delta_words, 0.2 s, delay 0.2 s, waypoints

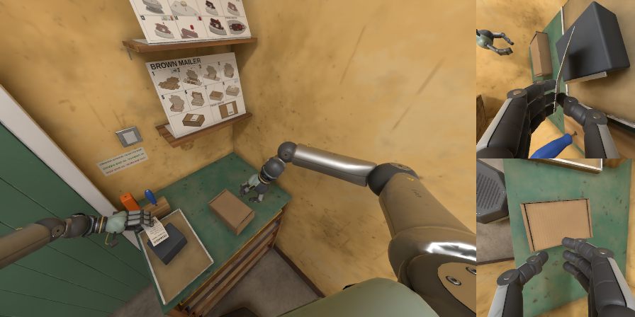R 51 636 457, -39 92 9, -63 -33 70, 22, tips 0 -21 145, 23 19 146, 0 19 146, -23 18 146. L -386 662 339, 78 53 34, -48 85 -21, 0, tips 0 10 144, 23 -7 146, 0 -5 146, -23 -5 146. Base. Head -16 41. Camera 1657, 0 66 75, 100 0 0

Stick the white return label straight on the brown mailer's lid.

R left 1 open 1t500499500i500500500m500500501r500501500 L right 2 up 5 away 2 tipaway 0t500498499i500500501m500502499r500500500 B500500500
